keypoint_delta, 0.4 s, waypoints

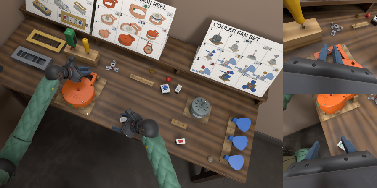R -15 1100 358, -63 69 36, 50 1 86, 72. L -201 1129 659, 64 61 47, 59 1 -81, 19. Base. Camera 1201, 8 90 42, 100 -9 0

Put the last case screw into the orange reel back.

R500500500502501500502500500 L520476500503500496498500503 B500500500
